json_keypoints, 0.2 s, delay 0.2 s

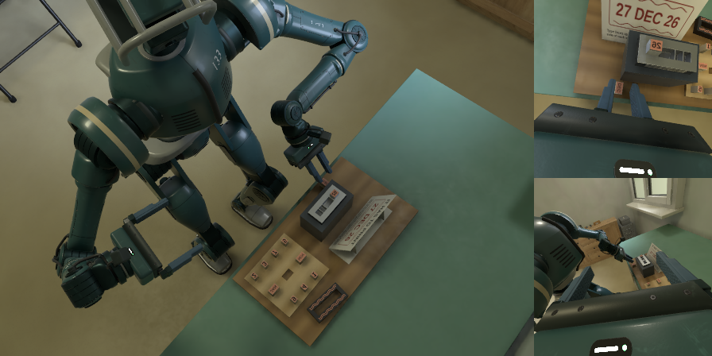R 306 -252 380, 17 97 -20, 98 -18 -6, 110. L 368 131 89, 59 -3 -81, -6 -100 -1, 26. Base. Camera 723 -352 1352, -33 27 -90, 75 66 -7
{"right": {"points": [285.8, -367.5, 403.9, 242.0, -239.7, 384.3, 369.6, -263.3, 376.2]}, "left": {"points": [297.4, 134.0, 185.7, 366.8, 107.6, 88.7, 369.6, 153.8, 89.1]}, "base": [0.0, 0.0, 0.000]}

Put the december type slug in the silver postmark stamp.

{"right": {"points": [285.8, -367.6, 404.2, 241.9, -239.8, 384.6, 369.5, -263.4, 376.5]}, "left": {"points": [299.5, 133.6, 166.9, 368.6, 109.8, 68.9, 369.7, 156.1, 69.4]}, "base": [-0.2, 0.0, 0.000]}
